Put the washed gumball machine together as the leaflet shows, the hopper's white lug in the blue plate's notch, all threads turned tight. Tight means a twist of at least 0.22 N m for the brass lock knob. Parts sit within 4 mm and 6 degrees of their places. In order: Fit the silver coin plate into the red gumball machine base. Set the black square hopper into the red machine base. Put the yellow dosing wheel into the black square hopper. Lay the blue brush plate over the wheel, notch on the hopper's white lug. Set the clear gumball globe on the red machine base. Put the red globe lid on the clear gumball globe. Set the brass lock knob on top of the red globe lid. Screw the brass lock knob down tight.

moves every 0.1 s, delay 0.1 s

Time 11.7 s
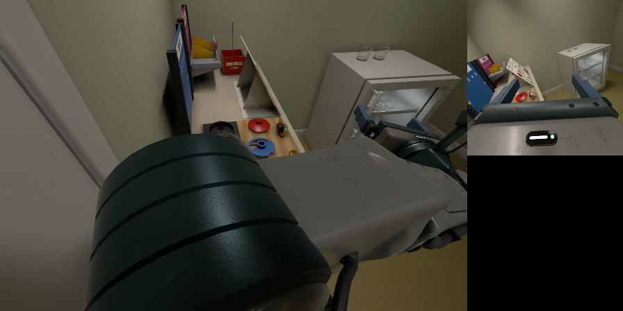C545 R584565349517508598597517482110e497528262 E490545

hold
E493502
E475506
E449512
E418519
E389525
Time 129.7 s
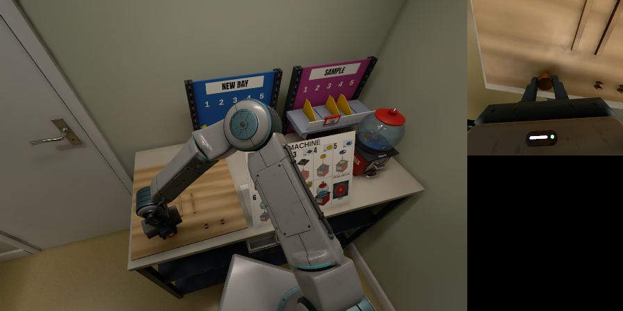C549 R445682319500600500585500553031e513566330 E515549

R515470528500497500500
R520471536500497500500
R523471541500497500500
R524470542499496500500
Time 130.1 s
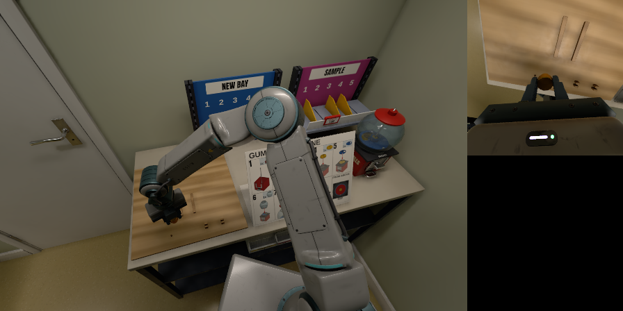C549 R451670331500600500583500556031e526560331 E515549

R524469542500496500500
R524468541500496500500
R524468540500496499500
R524467540500496499500
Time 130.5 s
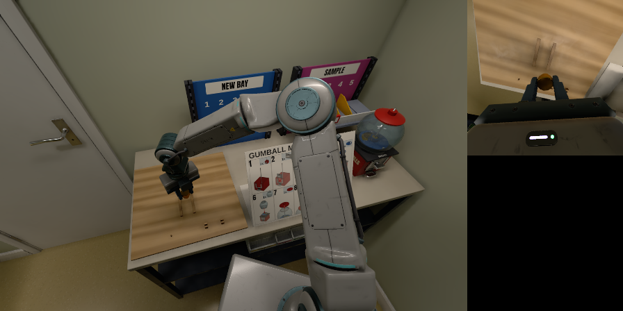C549 R461657348499600499580501561031e539558331 E515549

R523467540500496500500
R524466539500496500500
R524466539501496500500
R525465538501496500500
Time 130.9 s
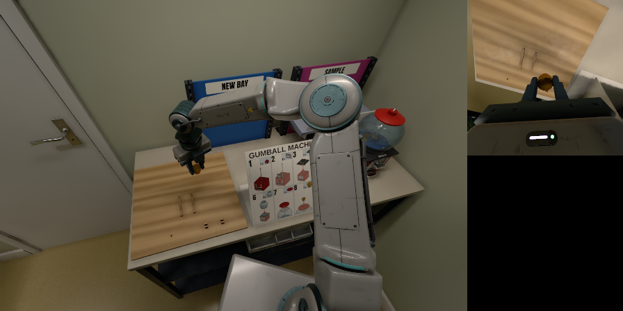C549 R470643365500600499576501565031e548556331 E515549

R525465538500496500500
R525465537500496500500
R525465537500496500500
R526464536501496499500
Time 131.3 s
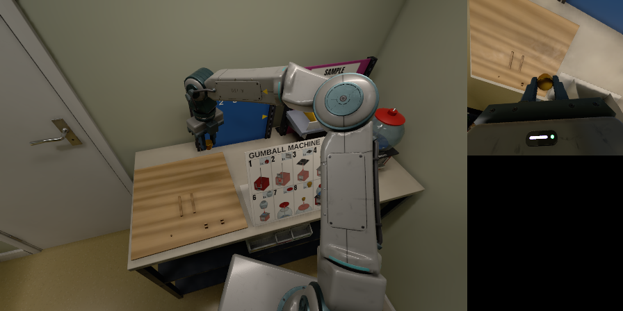C549 R480628381499600499572501570031e552556331 E515549

R527464535501496499500
R527465534500496500500
R526468531500496500500
R523472527500497500500
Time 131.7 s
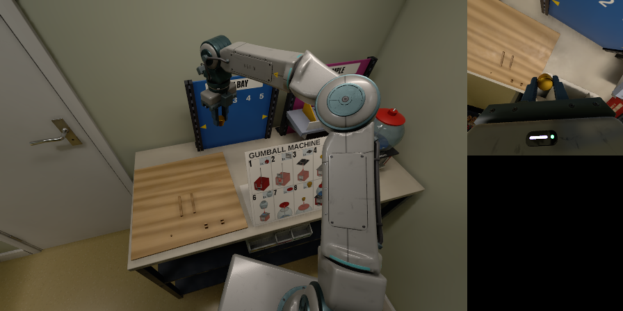C549 R491614396499600499568501574031e552558332 E515549

R518477521501497499500
R514483516
R507490509500499500500
R503497503
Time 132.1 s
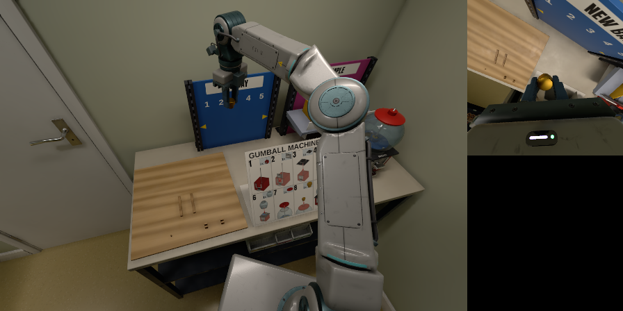C549 R498605404500600499565501576031e549560334 E515549

R500500500
hold
hold
B500500494
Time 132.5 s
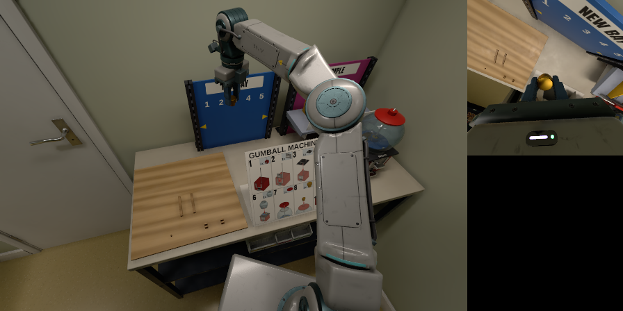C549 R498605404500600499565501576031e549560334 E515549

B500500483
B500500469
R502500500 B500500457
R503500500 B500500446
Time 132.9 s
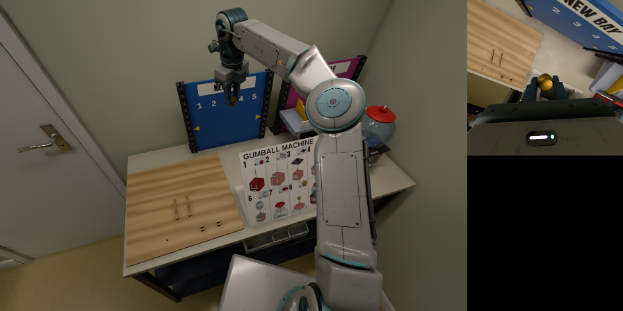C549 R498605404500600499565501576031e549560334 E515549

R502499500 B500500438
B500500430
R501499500 B500500425
R501500500 B500500420
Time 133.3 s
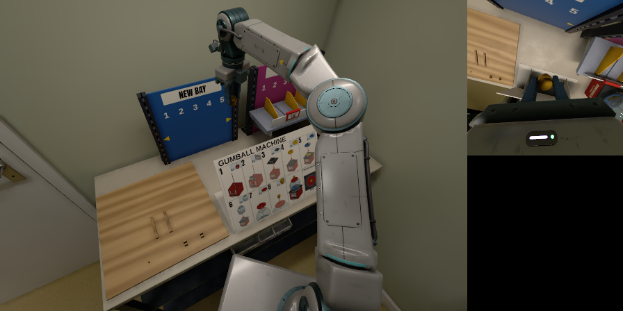C549 R499605404500600499565501576031e550560334 E515549

B500500418
B500500417
B500500419
B500500423
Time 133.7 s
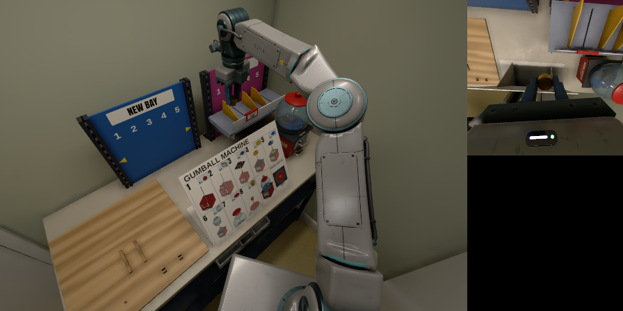C549 R499605404500600499565501576031e550560334 E515549

B500500429
B500500436
B500500446
B500500457
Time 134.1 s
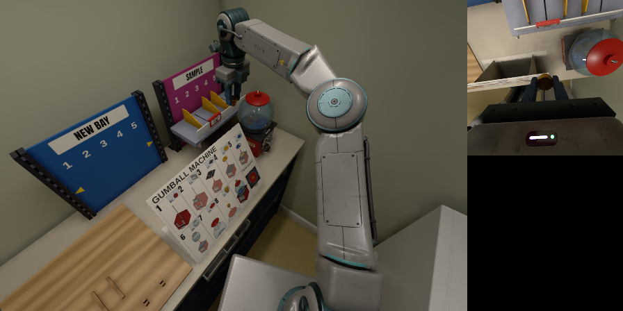C549 R499605404499600499565501576031e549560334 E515549

R499499499 B500500469
R498499499 B500500480
B501500492
R498500500 B511500499
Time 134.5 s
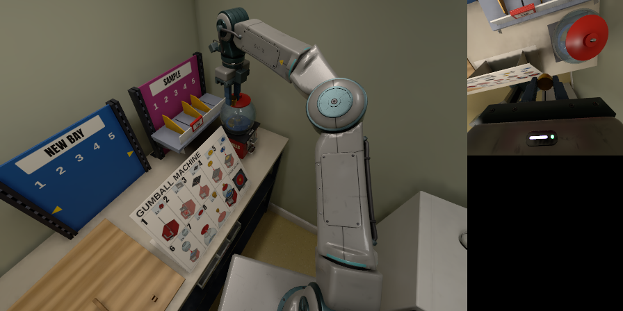C549 R499605404499600499565501576031e549560334 E515549

B526500502
B542500502
B551500501
B552500500
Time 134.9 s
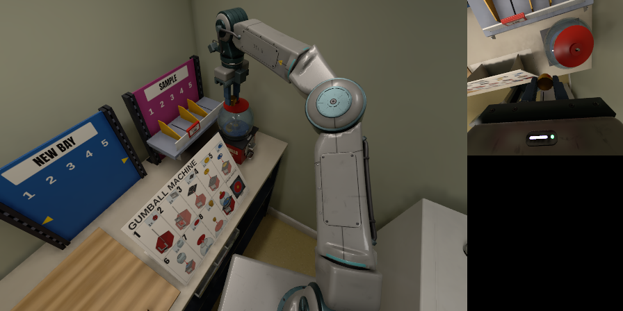C549 R498605404500600499565501576031e549560334 E515549

B544500500
B530500500
hold
hold
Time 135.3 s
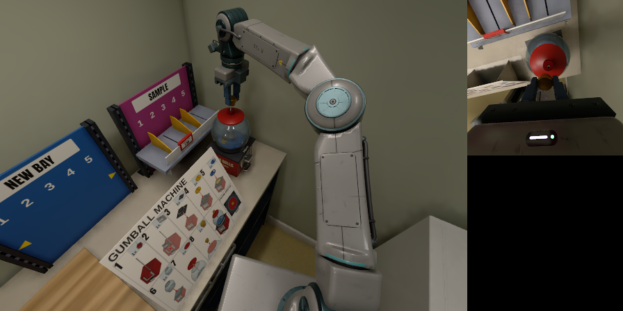C549 R498605404500600499565501576031e549561333 E515549

hold
hold
hold
hold
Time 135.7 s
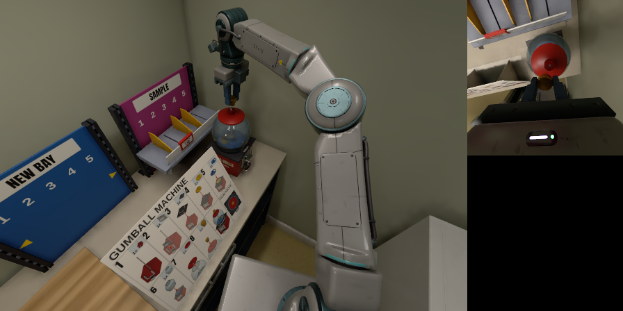C549 R498605404500600499565501576031e549560334 E515549

hold
hold
R500501501
R499506506
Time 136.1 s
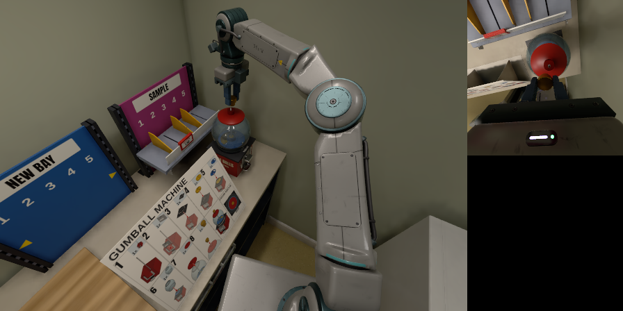C549 R498605404500600499565501576031e549561334 E515549

R498511511
R498513513
R498511510501500499500
R499507504
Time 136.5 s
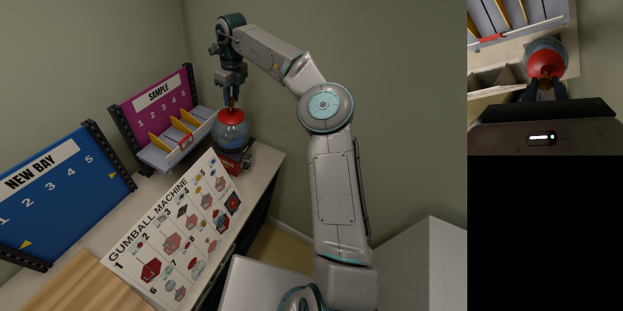C549 R497610409500600499565500576031e546565337 E515549

R500505501
R501505500
R501506500
R500505500
